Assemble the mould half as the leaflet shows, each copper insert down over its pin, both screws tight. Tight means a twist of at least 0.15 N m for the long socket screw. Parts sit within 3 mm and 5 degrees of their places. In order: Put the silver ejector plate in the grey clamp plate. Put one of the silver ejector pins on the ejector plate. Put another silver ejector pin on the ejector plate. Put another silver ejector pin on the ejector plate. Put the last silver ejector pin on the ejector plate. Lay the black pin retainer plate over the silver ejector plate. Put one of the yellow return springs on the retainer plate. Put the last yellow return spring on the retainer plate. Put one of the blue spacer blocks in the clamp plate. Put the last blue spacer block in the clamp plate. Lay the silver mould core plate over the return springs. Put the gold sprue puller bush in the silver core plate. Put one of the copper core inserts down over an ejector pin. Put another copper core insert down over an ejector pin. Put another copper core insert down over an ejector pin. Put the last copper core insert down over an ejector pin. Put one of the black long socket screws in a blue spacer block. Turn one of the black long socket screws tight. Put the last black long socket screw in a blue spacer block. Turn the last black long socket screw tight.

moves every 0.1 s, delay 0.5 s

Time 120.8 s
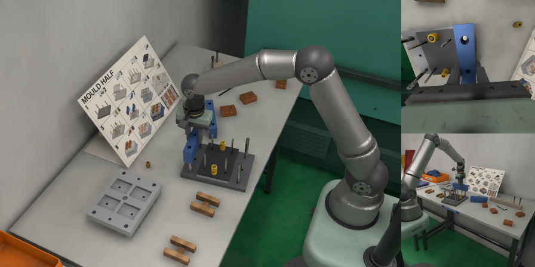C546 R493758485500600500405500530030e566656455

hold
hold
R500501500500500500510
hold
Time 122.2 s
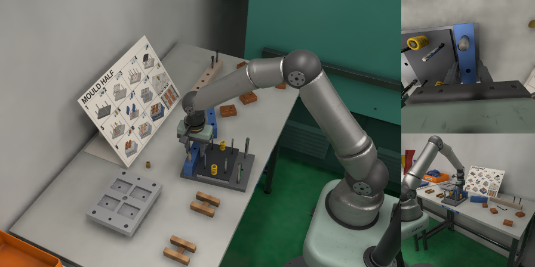C546 R493769485501600500405500530040e563659457

R516502554500488499503
R516503554500488500500
R517503553500488500500
R516505551501489500500
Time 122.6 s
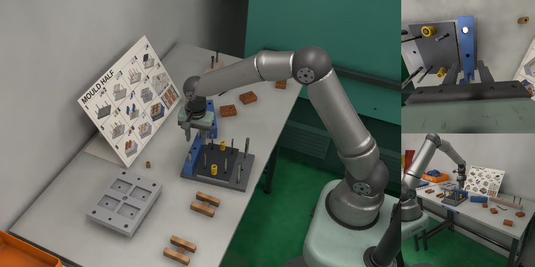C546 R496758494500600501403500523043e568657460

R513509544501490500500
R508513528500494500500
R503515512500498500503
R500510502
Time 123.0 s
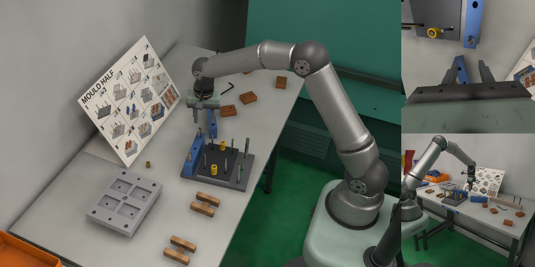C546 R502759515501600500400501507046e569660469

R501504500
hold
hold
hold
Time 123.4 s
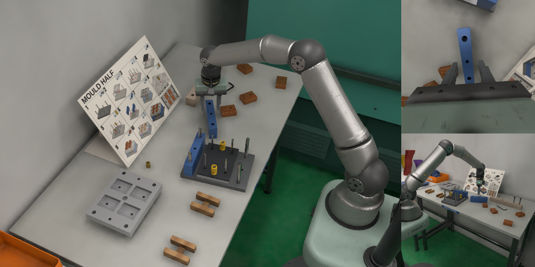C546 R508764533501600500400501493046e570667480

hold
R501506500500499501500
R501513501
R501517501
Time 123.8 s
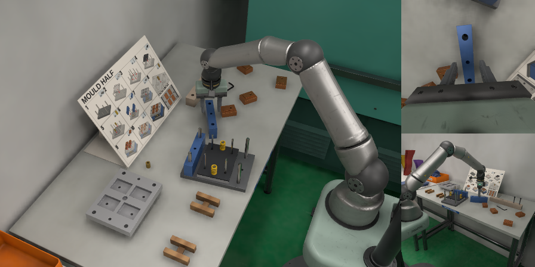C546 R508765534501600500400501493049e570668480

R500518500
R500516500
R500513500
R500508500
R500503500500500500460
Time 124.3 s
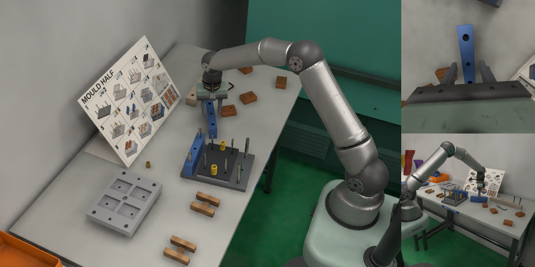C546 R508769534500600500400500492049e570668481

R500501500500500500460
R500500500500500500460
R500500500500500500490
R500498500500500500490
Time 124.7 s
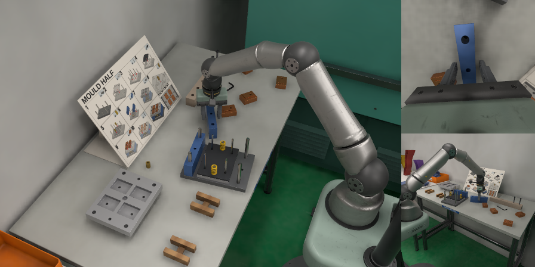C546 R508776534500600500400500492049e568671483

R500488500500500500490
R500474499
R500454499
R501441497500501500500
R506442484500503500500e515473475
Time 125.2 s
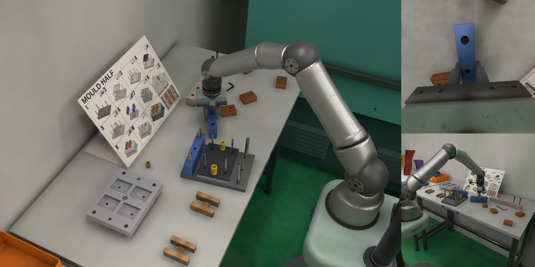C546 R508776534500600500400500492030e568671483

R513452468500506500500e519468466
R519468453500508500500
R523482445500509500500
R524489441500510500500
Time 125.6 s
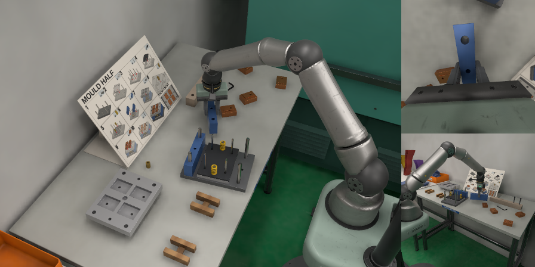C546 R509763533500600500400500492030e572665479

R524490440500511500500
R525490441500510499500
R525490441500510499500
R524491443499510500500
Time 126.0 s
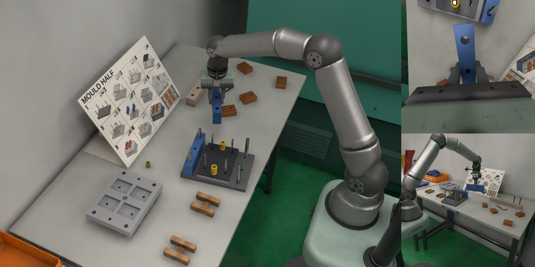C546 R514746521500600500400500501030e579654467

R522495448499509500500
R514505465500506500500
R506513483500503500500
R502511495
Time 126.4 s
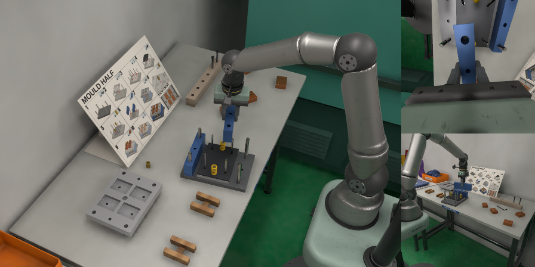C546 R524742495500600501401500516030e592643449

hold
hold
hold
hold
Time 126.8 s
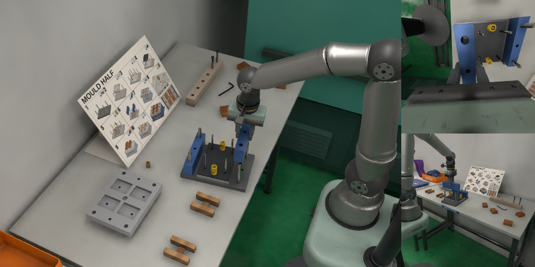C546 R533743473500600501404500529030e603639437

R500499500
R499501500
R499503500
R500503500
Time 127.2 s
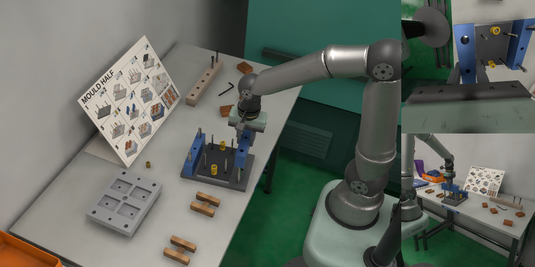C546 R534745472500600501405500530030e603639437

R501503500
R501504500
R500504500
R500503500
hold
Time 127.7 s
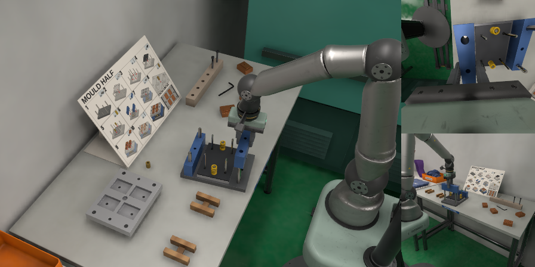C546 R533746472500600501405500530030e602639437

R500499500500500500500
hold
hold
R500509500
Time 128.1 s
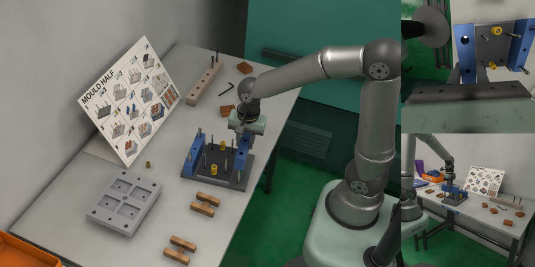C546 R534749472500600501404500530030e601640438

R500522500
R500531500
R500533500
R500531500
R500526500
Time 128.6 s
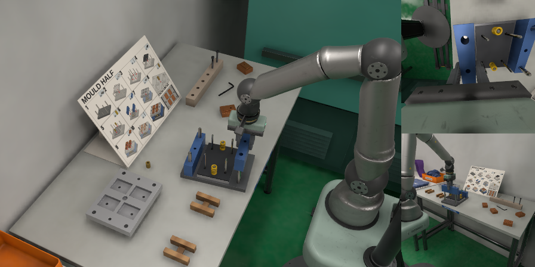C546 R534749472501600500404500529030e600640439

R500517500
R500510500
R500503500
hold
